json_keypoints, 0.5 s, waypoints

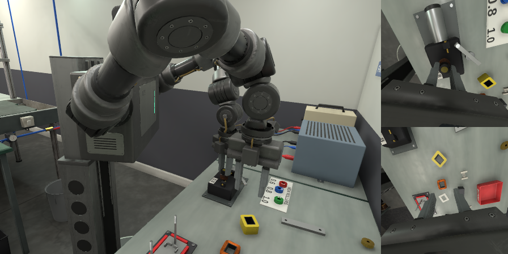R 455 -308 183, 0 1 -100, 90 -43 0, 44. L 422 -56 87, 0 0 -100, 60 -80 0, 25. Base. Camera 340 -759 466, -6 95 -30, 100 8 4
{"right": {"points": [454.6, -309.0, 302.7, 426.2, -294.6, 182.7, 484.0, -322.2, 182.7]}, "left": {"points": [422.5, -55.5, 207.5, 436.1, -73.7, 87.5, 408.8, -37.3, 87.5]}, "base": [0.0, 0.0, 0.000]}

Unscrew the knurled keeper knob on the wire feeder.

{"right": {"points": [455.4, -308.4, 302.9, 426.5, -293.9, 183.0, 483.9, -322.3, 182.8]}, "left": {"points": [422.6, -55.8, 211.3, 432.9, -54.0, 91.3, 412.3, -57.4, 91.3]}, "base": [0.1, 0.0, 0.000]}
